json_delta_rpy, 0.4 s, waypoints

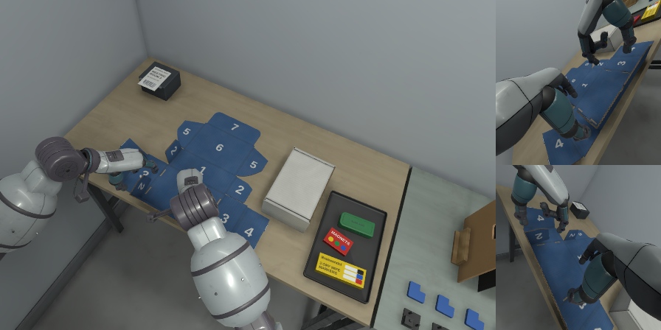R 624 46 127, 6 1 -100, 82 57 5, 45, tips 22 13 152, 21 103 153, 9 54 93. L 616 225 116, 17 -2 -99, -85 51 -15, 54, tips 22 -7 153, 21 -109 155, 8 -54 93. Base. Camera 284 -232 987, 52 18 -84, 45 -89 8

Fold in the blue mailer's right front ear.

{"right": {"position": {"x": -50.0, "y": -39.2, "z": -8.3}, "rotation": {"roll": 0.6, "pitch": -4.1, "yaw": -9.8}, "grip": 0.21, "thumb": {"thumb_x": 2.9, "thumb_y": 14.0, "thumb_z": -18.9}, "index": {"index_x": 3.9, "index_y": -16.1, "index_z": -18.4}, "middle": {"middle_x": 0.0, "middle_y": 0.0, "middle_z": 0.1}}, "left": {"position": {"x": 33.5, "y": -55.1, "z": 3.7}, "rotation": {"roll": 0.2, "pitch": 8.7, "yaw": -12.1}, "thumb": {"thumb_x": 0.3, "thumb_y": -0.1, "thumb_z": 0.2}, "index": {"index_x": 0.2, "index_y": 0.3, "index_z": 0.0}, "middle": {"middle_x": 0.0, "middle_y": 0.0, "middle_z": -0.3}}, "base": {"forward": 0.0, "left": -0.2, "turn_left": 0.0}}
